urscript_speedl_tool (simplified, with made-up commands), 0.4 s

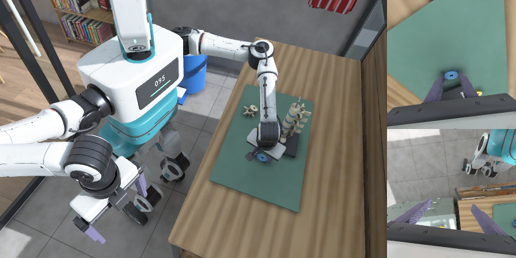R -160 609 209, 0 100 0, 60 0 80, 128. L 298 865 532, 20 95 24, -77 0 63, 45. Base. Camera 889, 2 79 61, 100 -2 0

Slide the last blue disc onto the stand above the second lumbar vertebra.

right: speedl(in_tool([0.000, 0.000, 0.000, 0.00, 0.00, 0.00]), a=5)
right: rq_move(0)
left: speedl(in_tool([-0.061, -0.003, -0.145, 0.09, 0.00, 0.28]), a=5)
left: rq_move(179)
set_base([0.000, 0.000, 0.000])
